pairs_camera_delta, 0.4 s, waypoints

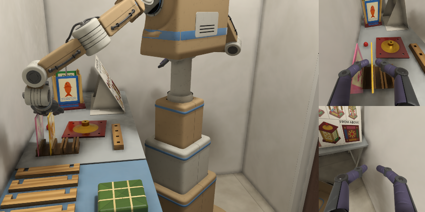R 9 -266 1848, -65 45 61, 31 -58 75, 21, tips 0 -19 146, 0 19 147. L -427 28 1121, -20 26 95, 98 -1 21, 14, tips 0 16 145, 0 -15 146. Base. Camera 1341, 2 -95 -32

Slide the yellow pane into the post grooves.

R: position x=+0 y=+0 z=+0 rotation rx=-0.1 ry=+0.0 rz=+0.0 grip=-1 index index_x=+0 index_y=+0 index_z=+0 | L: position x=+0 y=+1 z=+1 rotation rx=+0.1 ry=-0.1 rz=+0.1 grip=+2 thumb thumb_x=+0 thumb_y=+1 thumb_z=+1 index index_x=+0 index_y=-1 index_z=+0 | base forward=+0 left=+0 turn_left=-0.1
